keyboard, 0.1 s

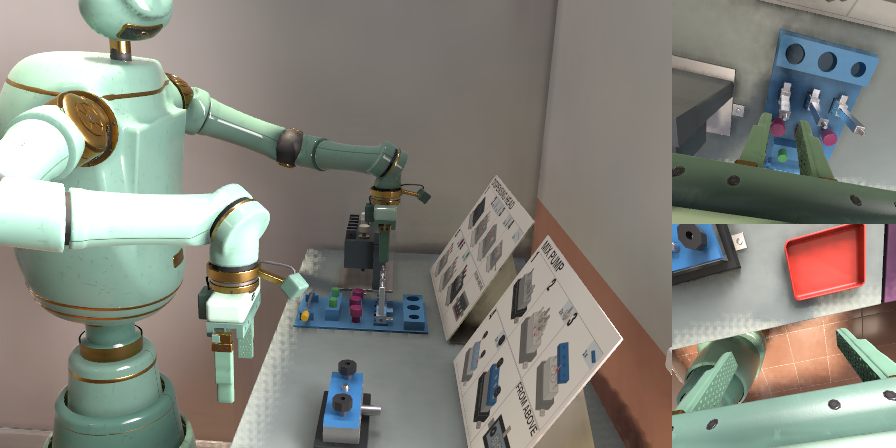R -125 450 824, 0 100 0, -8 0 -100, 110. L 117 495 1445, 1 100 0, -9 0 -100, 28. Base. Camera 1404, 1 28 96, 100 -2 0

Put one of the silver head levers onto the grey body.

L> f9 s1
